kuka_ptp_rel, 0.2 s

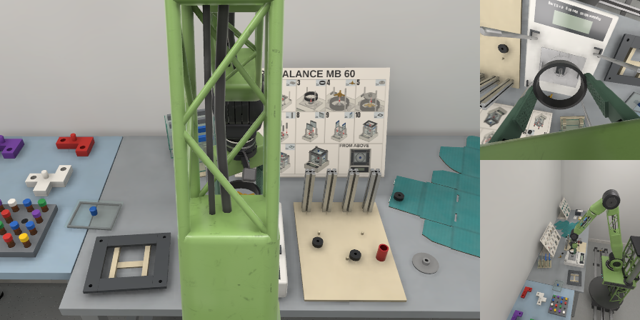R joints 2 15 137 0 27 -29, 540 -16 164, 0 0 -100, -45 89 0, 86. Torso joints 577. Base. Camera -127 -14 814, 77 0 -64, -1 -100 -1

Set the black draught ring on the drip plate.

PTP_REL {A1 -0.02, A2 3.69, A3 2.24, A4 0.15, A5 -5.87, A6 -1.08}
GRIP(77.6)
